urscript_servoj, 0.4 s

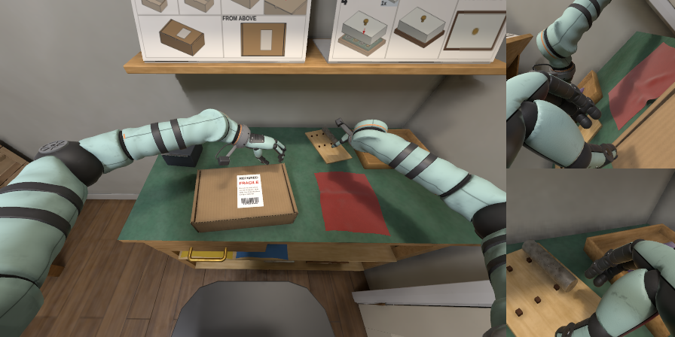R joints 51 60 -44 93 52 -80 132, 640 -338 86, 41 27 -87, 58 -82 2, 56, tips 13 5 105, 18 74 106, 4 75 105. L joints 79 42 -69 92 126 -40 -32, 496 -62 144, 2 -39 -92, -3 92 -39, 29, tips 12 -19 104, 18 -60 105, 3 -60 105. Torso joints 221. Base. Head 0 43. Camera 155 -1 537, 62 0 -79, 0 -100 0
servoj([0.8963, 1.0555, -0.7597, 1.6163, 0.9108, -1.4000, 2.3102]) # right
rq_move(76) # right
set_thumb([0.013, 0.005, 0.105]) # right
set_index([0.018, 0.074, 0.106]) # right
set_middle([0.004, 0.075, 0.105]) # right
servoj([1.3785, 0.7271, -1.2091, 1.6023, 2.1938, -0.6945, -0.5670]) # left
rq_move(165) # left
set_thumb([0.012, -0.019, 0.104]) # left
set_index([0.018, -0.060, 0.105]) # left
set_middle([0.003, -0.060, 0.105]) # left
set_torso([0.221])
set_base([0.000, 0.000, 0.0000])
set_head([0.0009, 0.7508])

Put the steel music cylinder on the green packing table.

servoj([0.9618, 0.9058, -0.7655, 1.3572, 0.7398, -1.3610, 2.4866]) # right
rq_move(112) # right
set_thumb([0.013, 0.010, 0.105]) # right
set_index([0.018, 0.068, 0.105]) # right
set_middle([0.004, 0.068, 0.105]) # right
servoj([1.3764, 0.7264, -1.2086, 1.6016, 2.1945, -0.6946, -0.5691]) # left
rq_move(164) # left
set_thumb([0.013, -0.019, 0.104]) # left
set_index([0.018, -0.059, 0.105]) # left
set_base([0.000, 0.000, 0.0002])
set_head([-0.0014, 0.7497])
